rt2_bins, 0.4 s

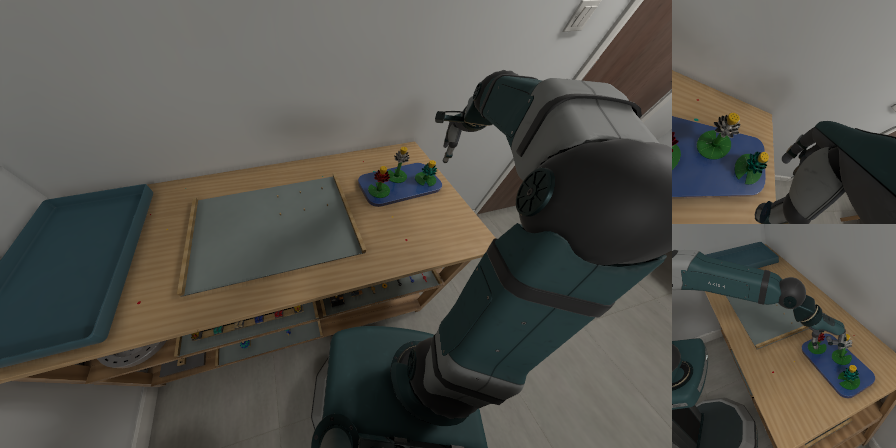R 622 -86 217, 1 0 -100, 98 -18 1, 39, tips 15 9 124, 15 84 125, 6 43 74. Camera 14 181 615, 60 6 -80, 10 -99 0

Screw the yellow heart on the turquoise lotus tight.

0 90 134 133 128 128 128 149 128 128 128 128 128 128 128 128 128
